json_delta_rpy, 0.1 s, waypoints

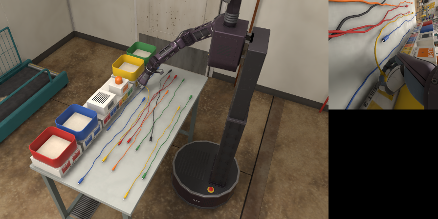R 545 -52 28, 44 -26 -86, 10 96 -25, 3, tips 15 27 90, 16 48 92, 6 37 53, -9 36 47, -18 35 43. Base. Camera -38 1313 1262, 21 -68 -70, -94 -33 4

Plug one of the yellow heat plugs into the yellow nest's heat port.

{"arm": {"position": {"x": 4.1, "y": 0.0, "z": 0.4}, "rotation": {"roll": 0.5, "pitch": 0.1, "yaw": 0.1}, "grip": 0.00, "thumb": {"thumb_x": 0.7, "thumb_y": 8.8, "thumb_z": -3.6}, "index": {"index_x": 1.4, "index_y": -8.1, "index_z": -4.4}, "middle": {"middle_x": 0.0, "middle_y": -0.2, "middle_z": 0.5}, "ring": {"ring_x": -0.2, "ring_y": 0.2, "ring_z": -0.4}, "little": {"little_x": 0.7, "little_y": -1.2, "little_z": 0.0}}, "base": {"forward": -0.3, "left": 0.1, "turn_left": 0.0}}
